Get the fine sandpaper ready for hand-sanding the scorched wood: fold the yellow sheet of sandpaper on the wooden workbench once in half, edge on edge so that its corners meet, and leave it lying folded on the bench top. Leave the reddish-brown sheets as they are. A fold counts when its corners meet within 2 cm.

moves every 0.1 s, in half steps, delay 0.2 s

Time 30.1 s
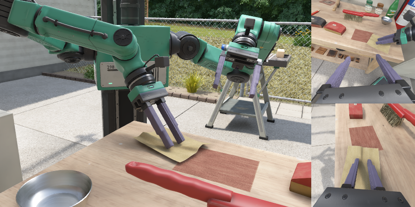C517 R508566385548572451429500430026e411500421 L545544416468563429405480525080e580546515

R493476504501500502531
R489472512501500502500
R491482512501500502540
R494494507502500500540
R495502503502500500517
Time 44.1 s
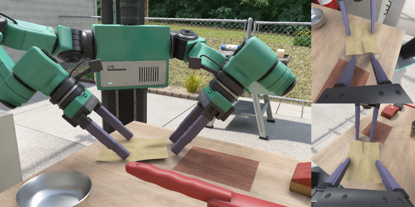C517 R483566382573569500500500400079e387508431 L506566383438579500500500600044e555539451

L496502501503482478500
L495500503501488486500
L494500501501496496500
L494498501502500511500
L494494501505500524500
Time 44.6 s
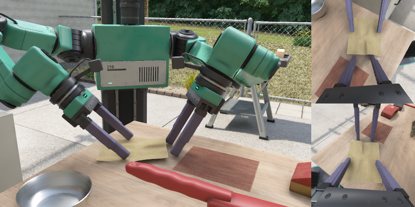C517 R483566382573569500500500400079e387508431 L505567382453588493486500599044e555536450

L495494503509498531500
L495492503511496531500
L493494504512496527500
L493492503513494526500
L495496503508496516500
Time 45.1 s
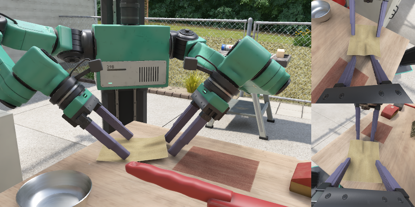C517 R483566382573569500500500400079e387508431 L503566382437578497485491598044e554539451

hold
L500498502
hold
L500498502502500500500
L494496501509504504500
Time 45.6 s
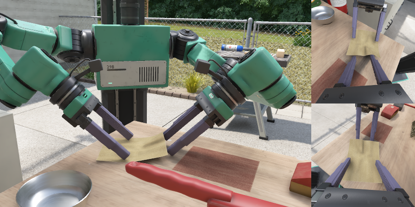C517 R483566382573569500500500400079e387508431 L502565382428570500484484597044e554541451

L489494502516508510500
L485492501514514509500
L485492503510516509500
L485492503498516508500
L487494503488514506500
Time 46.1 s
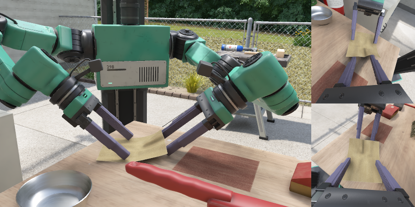C517 R483566382573569500500500400079e387508431 L501564382425565510491474596044e547537447

L489496502481510502500
L492498500477506501500
L495498503475504500500
L495496503477502501500
L498496501485502501500
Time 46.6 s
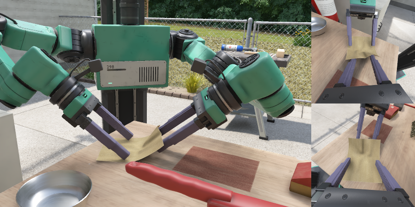C517 R483566382573569500500500400079e387508431 L497563382424564512503484599044e545536446

hold
hold
hold
L495502503483500502500
L489504502469500503500
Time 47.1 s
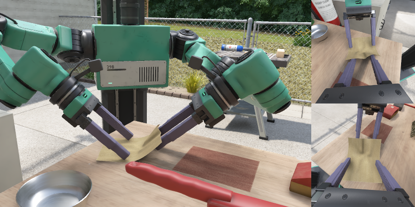C517 R483566382573569500500500400079e387508431 L497562382424564506504495600044e549539448

L485502501467498499500
L484498500478494497500
L481494502499494496500
L481492502517494496500
L477486501524494495500
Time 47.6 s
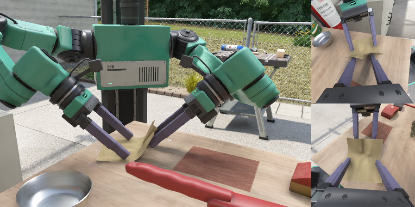C517 R483566382573569500500500400079e387508431 L493563382425565491502516599044e554546453

L474482504521496497500
L470484503511498496500
L471490501503502495500
L481494502
hold
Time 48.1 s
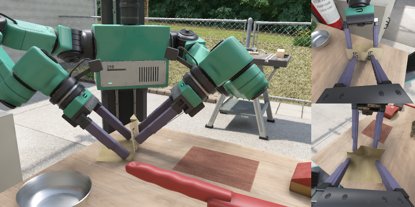C517 R483566382573569500500500400079e387508431 L487559382427569499499500600044e549541449

hold
hold
L494494499502498500500
L486490497502496500500
L482490498504494501500
L482494498504494501500
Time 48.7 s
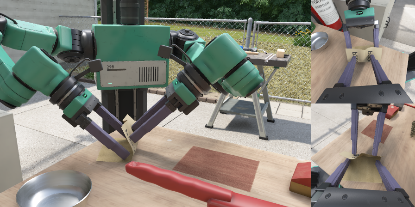C517 R483566382573569500500500400079e387508431 L485558382428569500499500600044e547540447

L482500498
L482502498500498500500
L488502499500498500500
hold
L501500502
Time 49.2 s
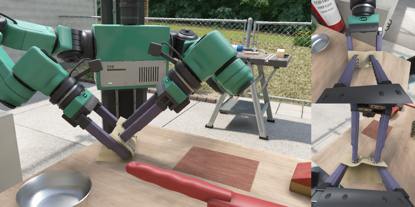C517 R483566382573569500500500400079e387508431 L480558381428569499496497600044e545539446

hold
hold
R499500504
R495494503e504488501 L500498502
R481490502e496484509 L496496501498496500500
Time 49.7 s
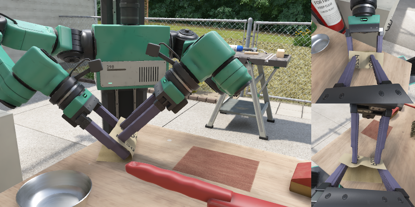C517 R483566382573569500500500400079e387508431 L479558381428569498495497600044e545539446

R463486502e488486518 L489496502498494500500
R448488504e478494524 L485498503498492500500
R437492504 L481498504498494500500
R434494503 L483500502496494499500
R436492501 L485502501496494501500
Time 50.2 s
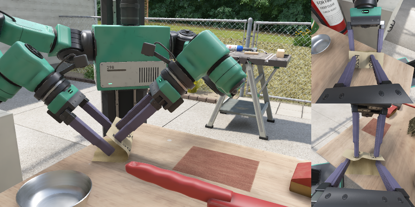C517 R474564382572569500500500400080e384506435 L476557380428570494491499600044e545540447

R446486502 L490504500
R458482503 L496506501500498500500
R477488501 L499504504
hold
L501498502
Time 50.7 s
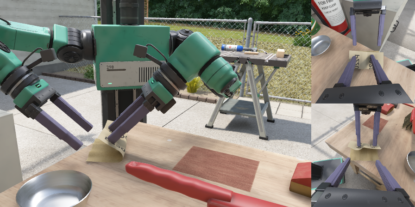C517 R459561382572569500500500400080e376510442 L473559380429570491487500599044e545542447

hold
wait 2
R501496504
R503496505 L501498504
hold
hold
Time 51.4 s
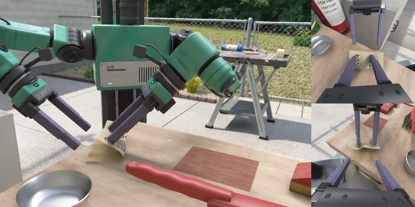C517 R459561382572569500500500400080e376510443 L473559380429570491487500599044e545542447

hold
R514508495500496500500
R523518489500492500500
R529520488500492500500
R525518491500494500500
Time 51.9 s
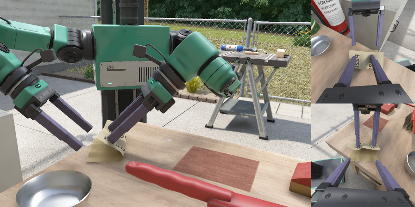C517 R461562381572569502502500400080e377509441 L473559380429570491487500599044e545542447

R515514497
R508512502
R505506503
R509504506500502502500
R517504506500504502500 L506500501
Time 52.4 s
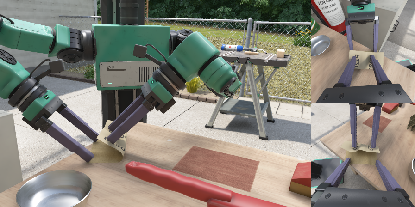C517 R465566379572569504506500400080e382508436 L473559380429570491487500599044e545542447

R522504509500506502500 L506500501
R524504510500506500500 L508500502
R524504510500506500500 L508502502
R522504509500506502500 L508504502
R519504508500506502500 L508504502
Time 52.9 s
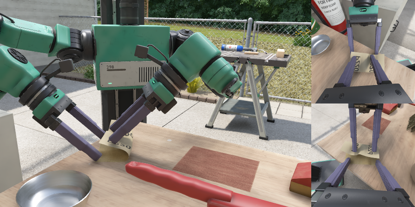C517 R470566381572569501502500400080e382507436 L474559380429570491487500599044e545542447

R511504507 L508502502
hold
hold
hold
hold
hold
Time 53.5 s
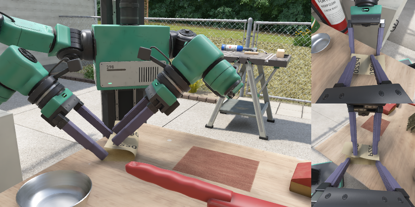C517 R472566381572569499498500400080e383506436 L475560380429570491487500599044e546542448

L502500500
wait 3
L503496503488492499500
L506492501476484496500
L509492504481476495500
L512496503490468498500
L510500502500464502500
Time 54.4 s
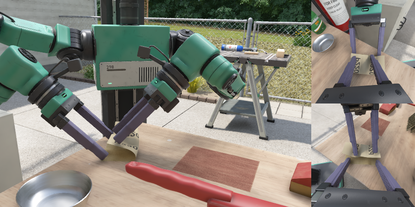C517 R472566381572569499498500400080e383506436 L476559380431569478479511597044e550544450

L510500502505464503500
L510500502511468505500e508506508
L510502502513472507500
L505502503509482506500
hold
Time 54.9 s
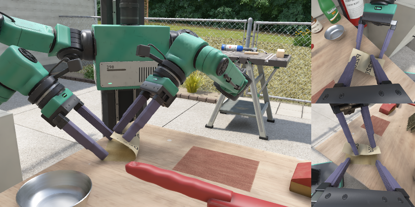C517 R472566381572569499498500400080e383506436 L478559381440569460450507587044e556546455

hold
hold
L502502500509500504500
L502504500516502510500
L500504500518510512500
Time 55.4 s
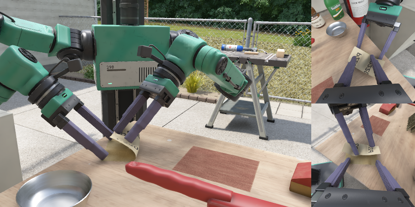C517 R472566381572569499498500400080e383506436 L479560381441569459446503584044e557547456

L498504500518518510500
L497504497519522508500
L495506497519524508500
L494506499519524508500
L496506501521522509500
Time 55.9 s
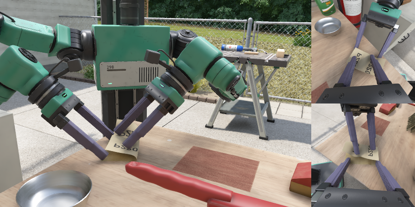C517 R472566381572569499498500400080e383506436 L478561380430569480458483589044e552547452

L496504501521518507500
L498504500517514506500
L500504500510506502500
L501502502504502501500
L501500502
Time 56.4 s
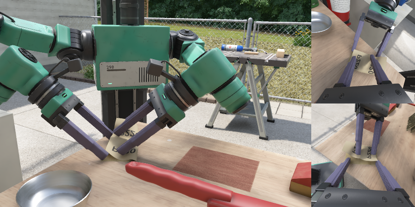C517 R472566381572569499498500400080e383506436 L477563379424565504475465590044e541541445

hold
hold
L503494503492502498500
L506490501484506496500
L506490501479500495500
L506492501475492492500
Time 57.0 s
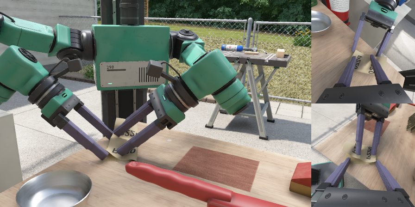C517 R472566381572569499498500400080e383506436 L477563380425565504476466591044e540540445

L508494502475482492500
L508494502479476493500
L507496504486472497500
L507496504496470501500
L509498504505468503500
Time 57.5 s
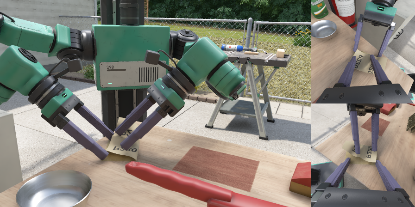C517 R472566381572569499498500400080e383506436 L478561379430569483465488593044e550545450

L509502504511470507500
L507504504518476512500
L503506503521484515500
L502506500521494515500
L500504500519504515500
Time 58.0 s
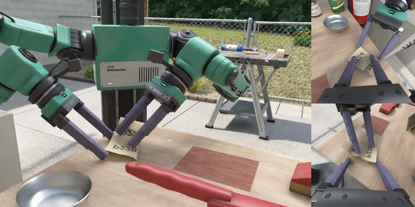C517 R472566381572569499498500400080e383506436 L480561380434568468442481579044e556548455

L498504500516512512500
L498504500512516509500
hold
L500498502
L500498502500500500500
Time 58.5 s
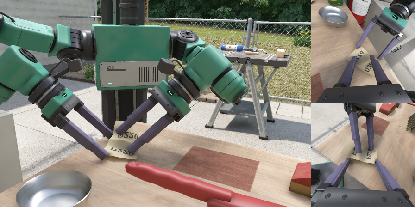C517 R472566381572569499498500400080e383506436 L480563380425564482449462577044e552548453

hold
hold
L501500502
hold
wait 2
L504496501509510504500
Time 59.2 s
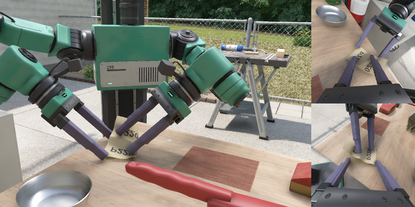C517 R472566381572569499498500400080e383506436 L480563380425564484450461577044e551548452

L506494501517522508500
L506494501513530507500
L507496506503534503500
L507498506498536500500
L507498506494536499500
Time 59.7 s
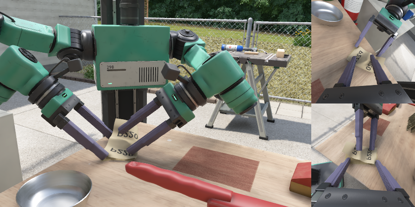C517 R472566381572569499498500400080e383506436 L481562380421561499462453580044e545543448

L508500508488534497500
L510502509482530496500
L507504506479518495500
L503506503476506496500
L503508503474496498500
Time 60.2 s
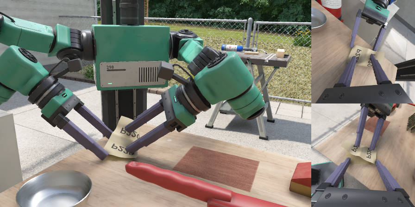C517 R472566381572569499498500400080e383506436 L482562381425563519489460591044e533531441

L500508502474492498500
L498508501476488496500
R501504502 L496506499476484496500
L496506499478484497500
L496506501480486497500
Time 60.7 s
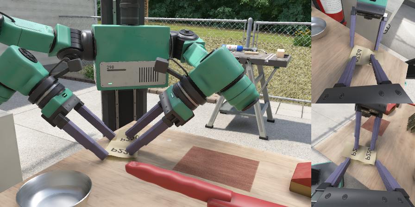C517 R472566381572569499498500400080e383506436 L482564381427569502486482597044e545541447

L498506501482488496500
L500504502486490497500
L500502502
L500500500498498500500
hold
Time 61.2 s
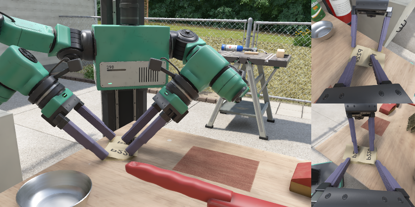C517 R472566381572569499498500400080e383506435 L481566381431570481473500596044e553547453

hold
L503492503503500503500
L505484503509504504500
L509480504512512503500
L513478505512518503500
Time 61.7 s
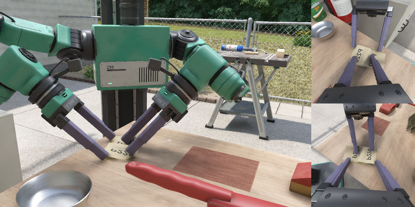C517 R472566381572569499499500400080e383506435 L481565381431569480472499596044e553547453

L515482508508524502500
L516490510502526500500
L516500510494526499500
L516508510490522500500
L509514506490514500500
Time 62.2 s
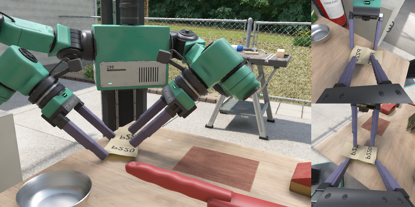C517 R472566381572569499499500400080e383506436 L484561382428569498489491599044e549541449

L503516503492504500500
L495514503494500499500
L493512503496500499500
R500498502 L491510502
R493490503 L491510502
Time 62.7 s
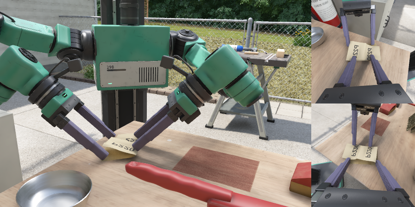C517 R473566381572569499499500400080e383506436 L486564383428569500500499600044e549542449

R471480501 L494510501
R452476503 L498508501
R464484504
R487494503
hold
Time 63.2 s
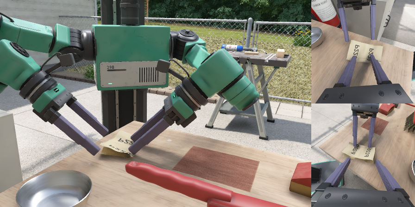C517 R467563381572569499498500400080e380507439 L484566383428569500500500600044e549543449

hold
L500504502
hold
R494494501 L501498502500502500503
R479486501 L505488505500508500500
R467476502 L507478512498514500504
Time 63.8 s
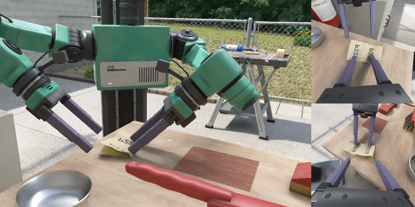C517 R465562382572569499498500400080e379507440 L484566383428569500500500600044e549543449

R462466503500500502500 L512478519498520500500
R464456504501500506500 L513486524500522500500
R473452502500500508500 L513498524500518500500
R483464502500500508500 L508506516500512500500
R493482503 L502512511
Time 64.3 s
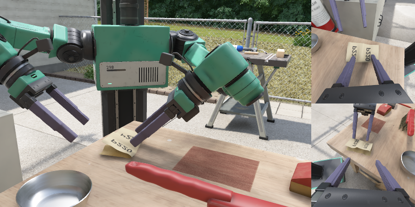C517 R457555382571571499498500400080e376508444 L486562386429569510513500599049e547540448

L495512505500502500500
L493512504
L493512504
L497508503
L499504504
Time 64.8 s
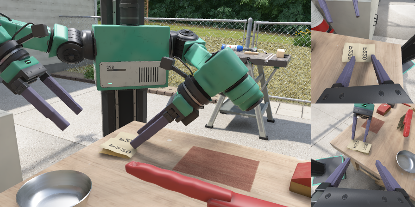C517 R455551381568573499498500400080e376506445 L486565388429569514519500598049e547541448

hold
hold
L500488500500504498500
L501474496500508498500
L496474481500510500500
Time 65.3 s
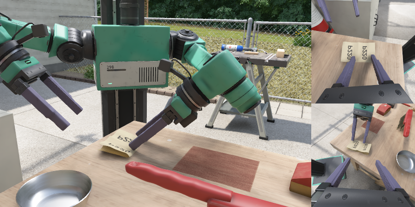C517 R455551381568573499498500400080e376506444 L485566388429569514519500598049e547542448

L491484467500510502500
L488492462498508500500
L490504471498504500500
L495514486e427454489
L500520498e462482497
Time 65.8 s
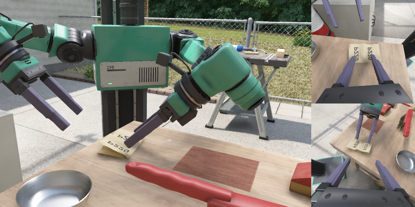C517 R455551381568573499498500400080e376506445 L484562382430569520527500596049e534530441

L503520503e488500499
L503514505
L501500506e508508500
L502484509e530516503
L505476515
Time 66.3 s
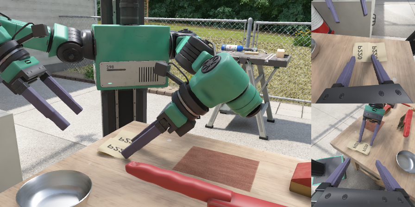C517 R455551381568573499498500400080e376506445 L483566380430569520527500596049e524525440

L510484529
L511500533
L507514524
L500518510
L499514504
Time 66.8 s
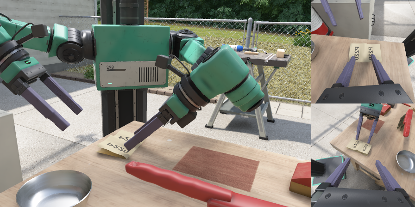C517 R455551381568573499498500400080e376506445 L484563384431570519527500596049e537533443

L500506502
hold
L501504502
hold
hold
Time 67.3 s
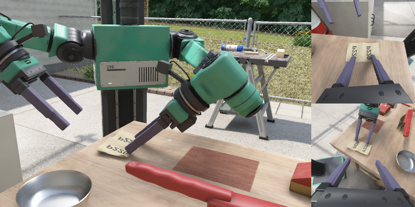C517 R455551381568573499498500400080e376506445 L484566384430569520527500596049e538535443

L503486503
L508466502499498498516
L518444500499490498500
L531432501499480496531
L545424502499474494500
L555424501498470491500
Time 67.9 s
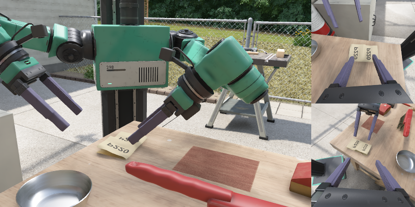C517 R455551381568573499498500400080e376506444 L487558384431570516522500597073e541533443

L561432504498468491500
L558442505500470492500
L537464507501480496500
L514486503
L501498502
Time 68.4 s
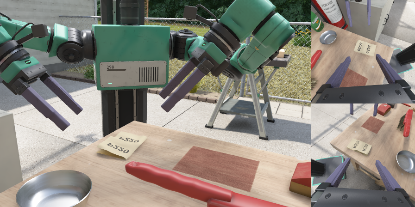C517 R455551381568573499498500400080e376506445 L501541384434575497495500600080e554528449

hold
hold
hold
hold
hold
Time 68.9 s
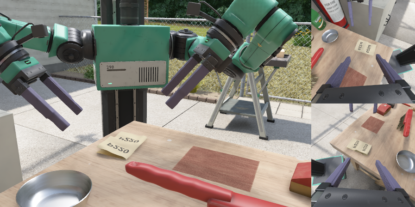C517 R455551381568573499498500400080e376506445 L502540384434575496494500600080e556528449

hold
hold
hold
hold
hold
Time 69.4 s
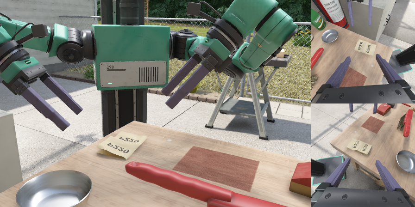C517 R455551381568573499498500400080e376506445 L502540384434575496494500600080e556528449

hold
hold
hold
hold
hold
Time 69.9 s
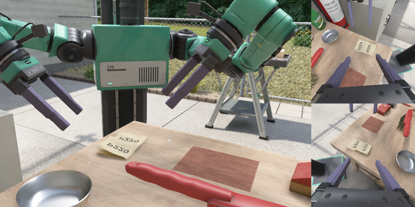C517 R455551381568573499498500400080e376506445 L502540384434575496494500600080e555528449

done
